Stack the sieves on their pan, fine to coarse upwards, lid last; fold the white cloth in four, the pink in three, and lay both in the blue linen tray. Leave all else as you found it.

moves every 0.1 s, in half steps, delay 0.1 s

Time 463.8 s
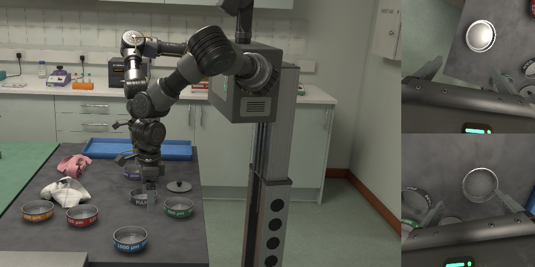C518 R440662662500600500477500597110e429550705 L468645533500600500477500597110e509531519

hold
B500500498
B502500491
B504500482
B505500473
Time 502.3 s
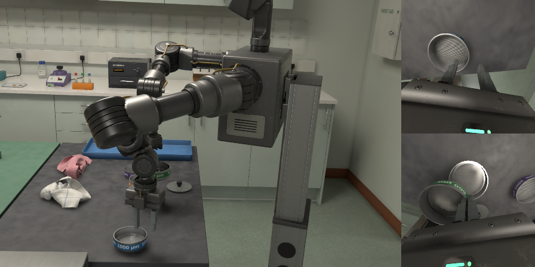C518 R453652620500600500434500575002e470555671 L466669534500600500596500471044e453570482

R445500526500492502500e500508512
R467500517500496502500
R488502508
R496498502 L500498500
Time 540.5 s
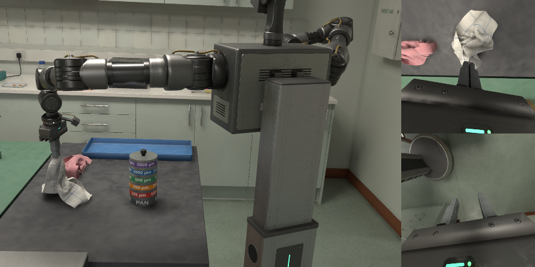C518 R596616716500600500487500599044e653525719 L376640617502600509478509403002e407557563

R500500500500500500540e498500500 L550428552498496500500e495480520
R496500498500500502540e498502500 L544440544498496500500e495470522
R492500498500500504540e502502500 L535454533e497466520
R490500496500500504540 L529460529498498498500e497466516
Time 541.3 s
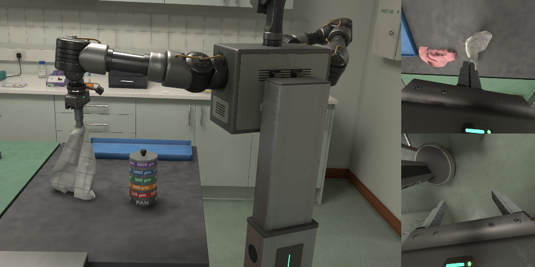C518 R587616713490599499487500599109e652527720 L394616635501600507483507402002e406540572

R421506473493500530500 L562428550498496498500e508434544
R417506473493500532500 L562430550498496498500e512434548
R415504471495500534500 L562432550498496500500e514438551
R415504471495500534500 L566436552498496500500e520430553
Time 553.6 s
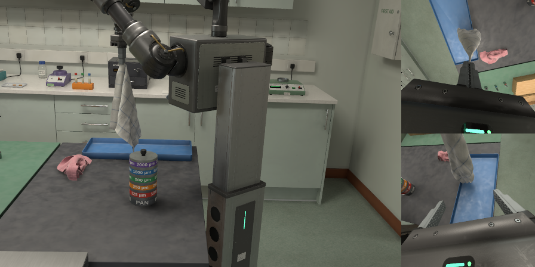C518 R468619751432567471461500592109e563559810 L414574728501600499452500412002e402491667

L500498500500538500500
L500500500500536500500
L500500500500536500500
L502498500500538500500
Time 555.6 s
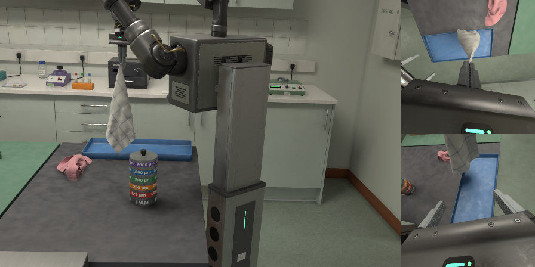C518 R468619751432567471461500592109e563559810 L414573729499600499406500534002e406487667

L502498500500536500500
L500500500500538500500
L500500500500538500500
R498500500500500500460 L500498500500538500500e490510500
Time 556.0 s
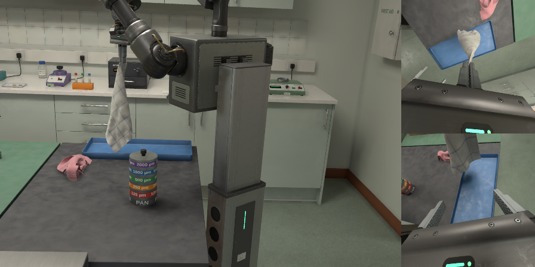C518 R468619751432567471461500592109e563559810 L414573729499600499418500557002e407487667

R492504500498498502460 L500498500500538500500
R482510499496496506460 L500498500500536500500
R466522499494494512460 L500498502500536500500
R452532498491492518460 L500500502500538500500
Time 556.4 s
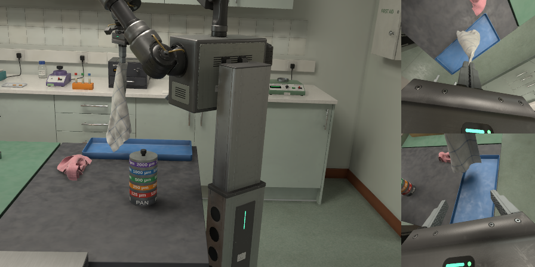C518 R465621751430564468459501591083e563564810 L414572729499600500439500580002e406487667

R438540498487490524460 L500500502500538500500
R426544497485488527464 L500498500500538500500
R422546495485486527500 L500498500500536500500
R424548495485486527500e457574472 L500498500500536500500
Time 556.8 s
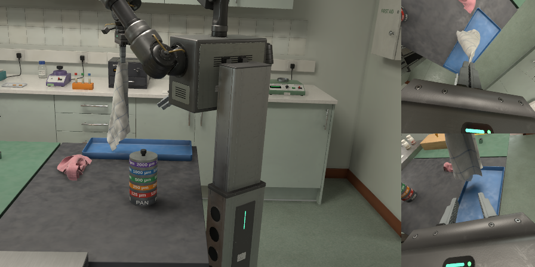C518 R451630750424548457451501587032e558582806 L414572730499600500465500594002e407487667

R432542497487488526500 L500500500500534500500e492508502
R444536498489490522500 L500500500500530500500
R460526499491494514500 L500500500500520500500
R476514497496498508500 L500498500500512500500
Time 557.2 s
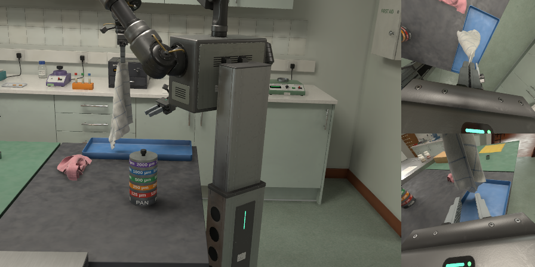C518 R437639750422531446443500582032e549594800 L414572730499600500488500599002e406487667

R490504498498500504500
R498500498
hold
hold
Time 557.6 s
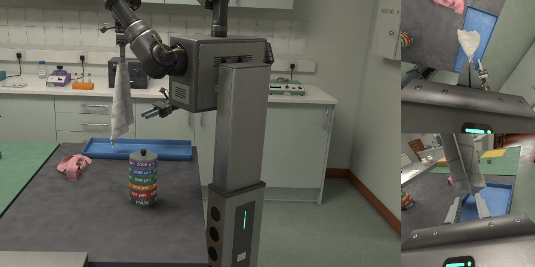C518 R435640749421528445443500582032e548595799 L414572730499600500491500600002e406487667

hold
hold
hold
hold
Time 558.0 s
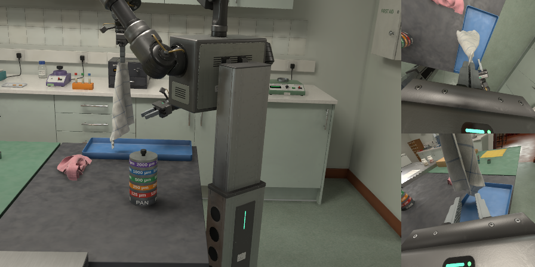C518 R435640749421528445443500582032e548595799 L414572730499600500491500600002e406487667

hold
hold
hold
hold
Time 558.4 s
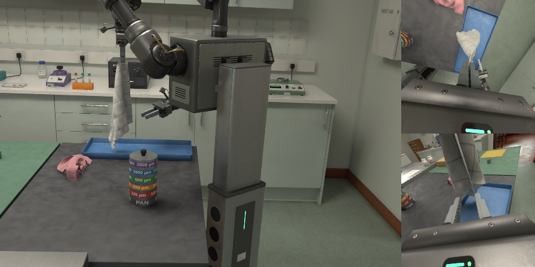C518 R435640749421528445443500582032e548595799 L414572730499600500491500600002e406487667

hold
hold
hold
hold
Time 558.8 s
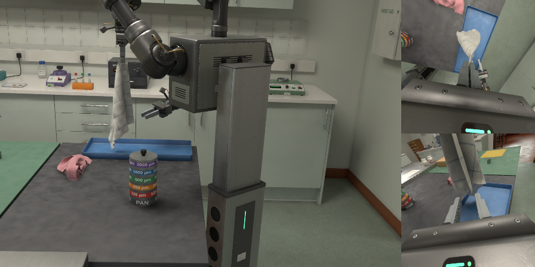C518 R435640749421528445443500582032e548595799 L414572730499600500491500600002e406487667

hold
hold
hold
hold
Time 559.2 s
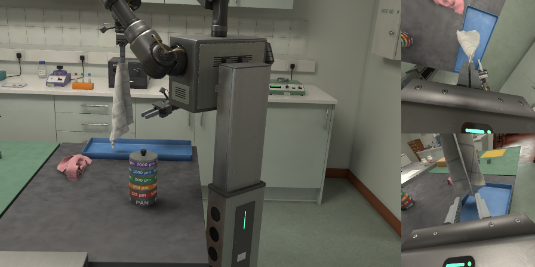C518 R435640749421528445443500582032e548595799 L414572730499600500491500600002e406487667

hold
hold
R494502500500496500494
R488504500500490500500
R476506499500482500500
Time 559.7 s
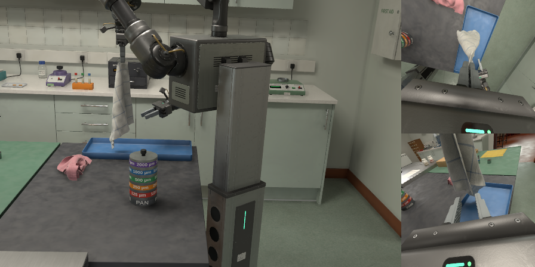C518 R435640749422528444442500582032e547595799 L414572730499600500491500600002e406487667

R468508495500478500500
R470510493500482500500
R474510489500488500500
R471510477500494500500
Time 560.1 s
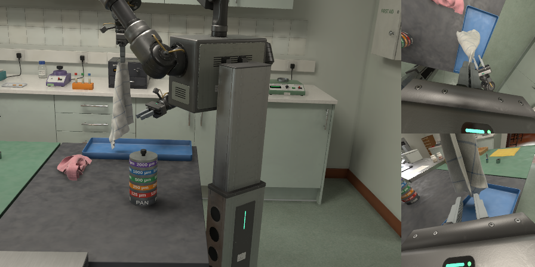C518 R428642748431527433431500572026e535594796 L414572730499600500491500600002e406487667

R465512467
R469512469
R477510477
R488506488
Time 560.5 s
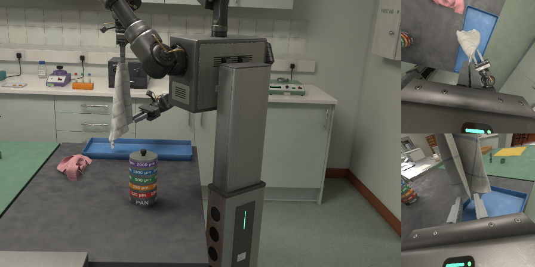C518 R422645742432527432429500571026e528596791 L414572730499600500491500600002e406487667

hold
hold
R502498500500500500474
hold
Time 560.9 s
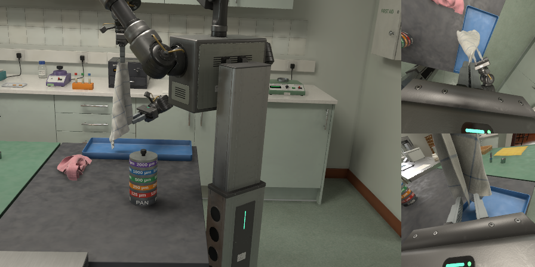C518 R421645742432527432430500571026e527597791 L414572730499600500491500600002e406487667

hold
hold
hold
R508500498502502496500 L500502498
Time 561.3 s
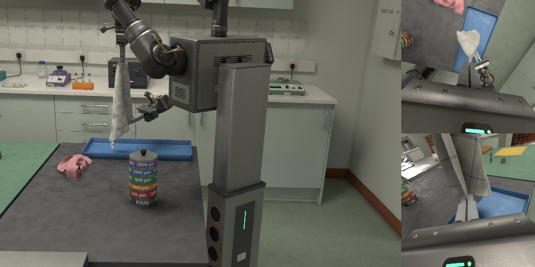C518 R421645741432527432430500571002e527596791 L414572730499600500491500600002e406487667

R518498497504504492500 L500506496498502498500
R534498495507506486500 L500514494498502496500
R548496494507510480500e533468531 L498520494
R556492492509514474500 L496524492500500496500
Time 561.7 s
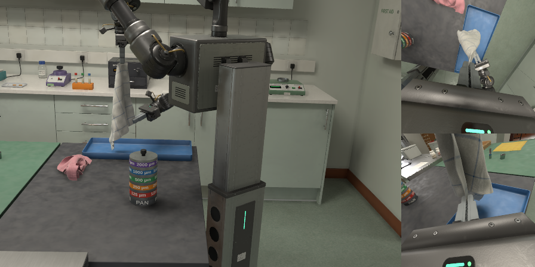C518 R426645741432535436433503574002e533592795 L414574729501600499492501600002e404489667

R560490490511514472500 L496524490500500494500
R550492490511510476500 L496520492
R540492491507508480500 L496516494498502496500
R540490491507508482500 L498516494
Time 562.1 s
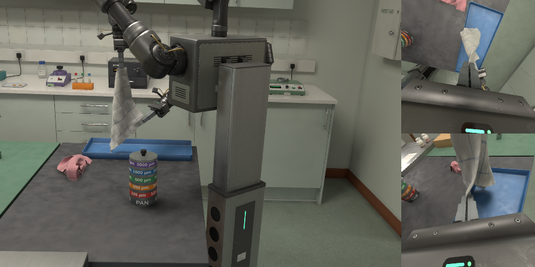C518 R437643739434552446441509580002e538585800 L413579727504600499492501600002e401492667

R546486492507508482500 L498518494498500496500
R560478490509512478500 L496522492500500496500
R571468485511514472500 L494526490500502496500
R573460483511514468500e483416513 L494530488498502494500e474528499
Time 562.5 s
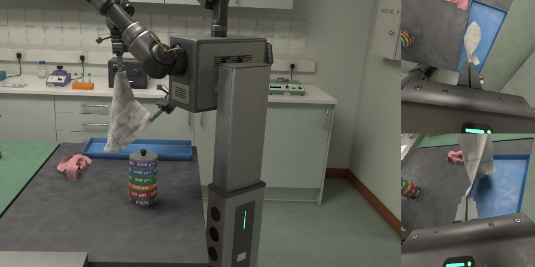C518 R449639737438564454450513586002e541575804 L412584726507600498492502600002e397495666

R569456481511514468500e466402505 L494530488498500494500e468538499
R563452480511516468500 L492530490498500494500
R557448480513516466500 L494530490498500494500
R553442478513514466500 L496530490498500494500
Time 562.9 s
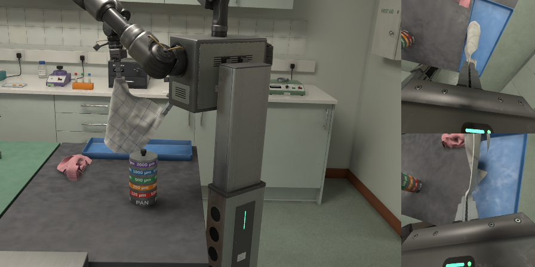C518 R464629732450580467463515592002e532553803 L411590724512599497493504600002e392502666

R547444478511514470500 L496528488500502496500
R537452479509512474500 L496526488500502496500
R525462483507510480500 L496522492
R516470489507508482500 L498516496498500498500
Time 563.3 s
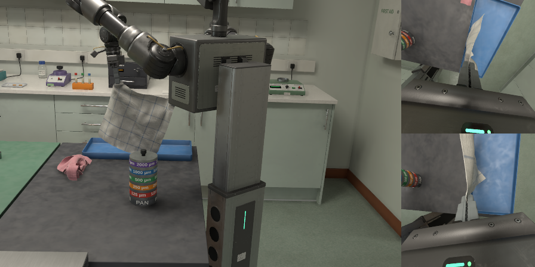C518 R473618728465591478475514596002e522531795 L410596721515599496494505600002e388506665

R512476492507508482500 L498514498498500496500
R512472488509510478500e468434451 L498516496
R515464483509514474500e468426441 L496522492500502496500
R515462481511514472500 L496522488498502494500
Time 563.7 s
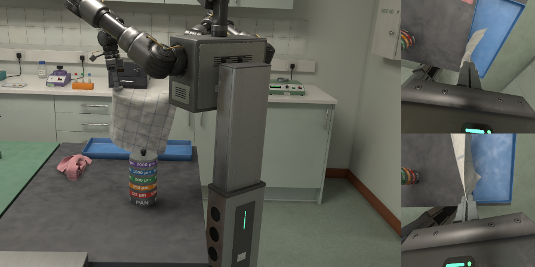C518 R476611726477596485485512598002e515517785 L409600721518598495494506600002e387509665

R515466483511512474500 L496520490
R510476488507508482500 L496514494500500498500
R506486496502506490500 L498510500500500498500e490516496
R504494500 L502504502
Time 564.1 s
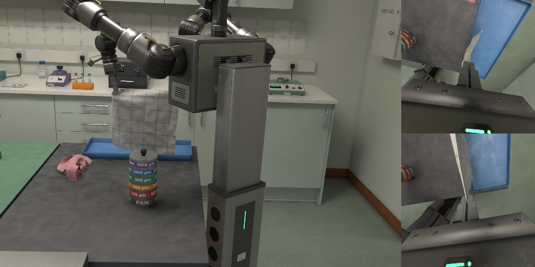C518 R478605722492599492494507600002e511509776 L408604718521598495495506600002e385512664

hold
hold
hold
hold
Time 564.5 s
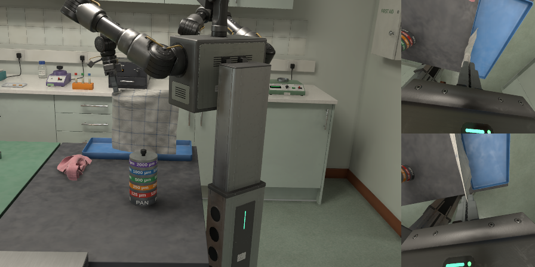C518 R478605723493599492495507600002e511509776 L409604719521598494495507600002e384513664

hold
hold
hold
L500500500
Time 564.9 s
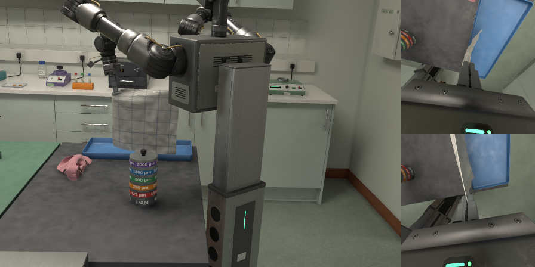C518 R478605722493599492495507600002e511509776 L409604719521598494495507600002e384513664

hold
hold
hold
hold
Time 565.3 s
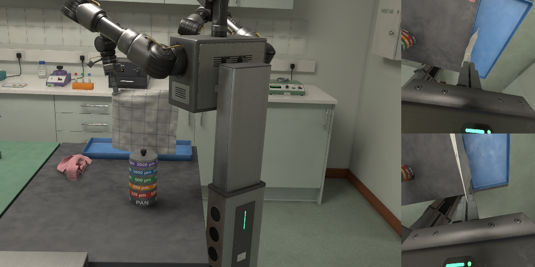C518 R478605722493599492495507600002e511509776 L408604719521598494495507600002e384513664

hold
hold
hold
hold
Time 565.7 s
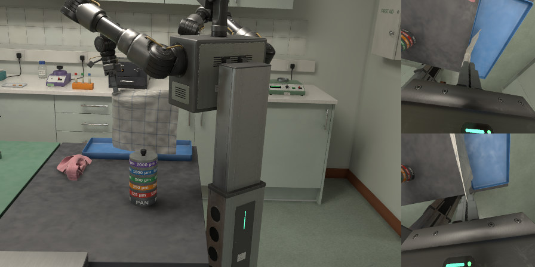C518 R478605722493599492495507600002e511509776 L408605719521598494495507600002e384513664

hold
hold
hold
hold
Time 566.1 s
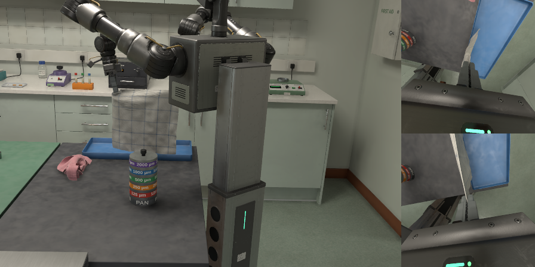C518 R478605722493599492495507600002e511509776 L408605719521598494495507600002e384513664

hold
hold
hold
hold
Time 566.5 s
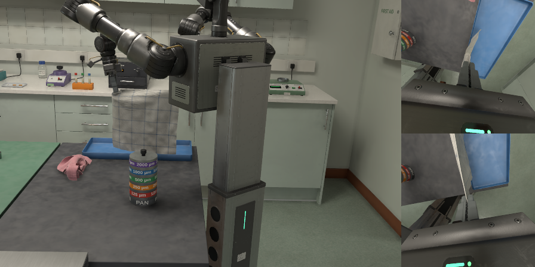C518 R478605722493599492495507600002e511509776 L408605719521598494495507600002e384513664

hold
hold
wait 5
R502502500 L500508500
R504504500 L498516500
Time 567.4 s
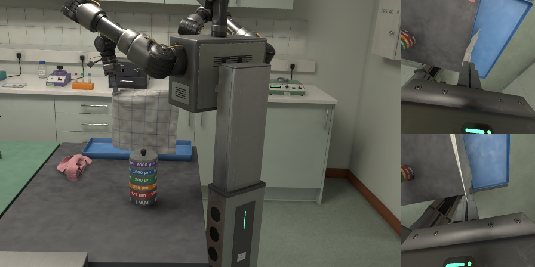C518 R478605722493599492495507600002e511509776 L408605719521598494495507600002e384513664

R506508500 L494528500
R506512500 L492534500
R506512500 L494530500
R506508500502500498500 L494520502
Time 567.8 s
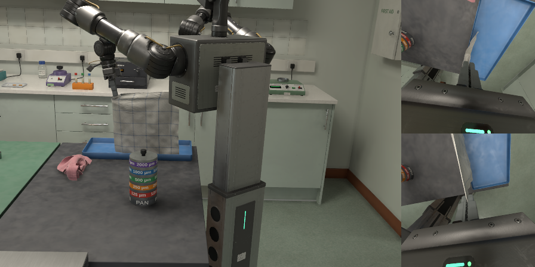C518 R479607722493599492495507600002e511511777 L408611719521597494495507600002e383517666

L496510502
R504500500 L498502500
hold
hold
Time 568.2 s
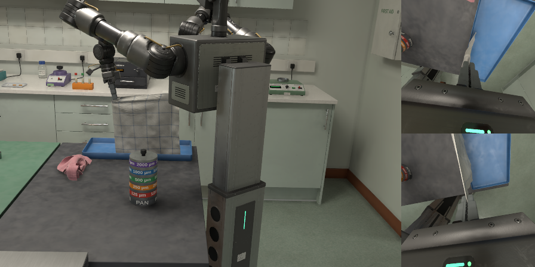C518 R480607722493600493495506600002e510511776 L407613719522597494495507600002e382518666

hold
hold
hold
R502502512 L498502510
R503504526 L497504524502500502500
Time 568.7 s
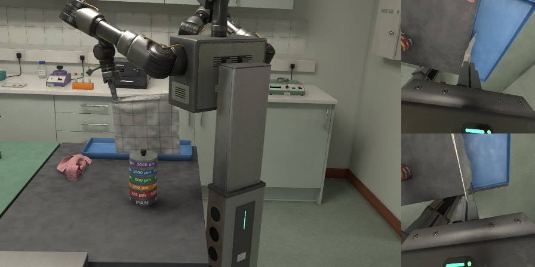C518 R480608723493600493495506600002e511511777 L407613719522597494495507600002e382518667

R502510548502500500500 L494510548504500502500
R500516566504500500500 L494518566504500502500
R499530572506500498500 L495532572506500502500
R499546568508500498500 L495546570508500502500
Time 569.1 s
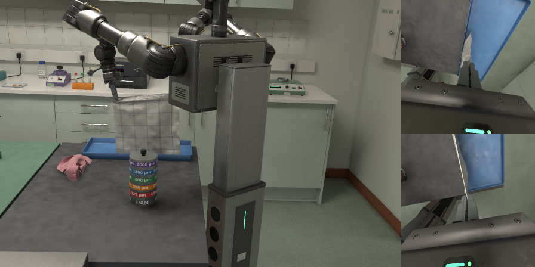C518 R479610733493600495495505600002e515515784 L407616729522597497495505600002e385522676

R498558558508500500500e501538522 L492558558508500504500
R498564548508500500500 L492564548508500502500
R500568546508502500500 L494568546508500502500
R500570546508502500500 L494570546508500502500
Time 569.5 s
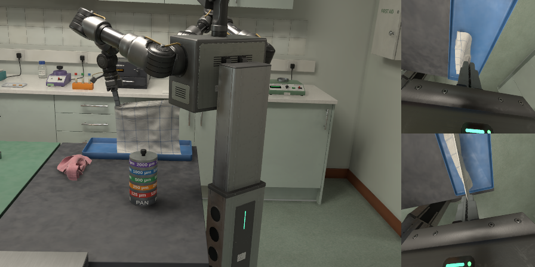C518 R478623745493600500495499600002e515525788 L406629742522598501495500600002e387533686

R500570548508500500500 L494570548508500504500
R500570544508500500500 L494570544508498504500
R503572528508500500500 L497568528512498502500
R504572508512500500500e468554489 L498568508516500503500
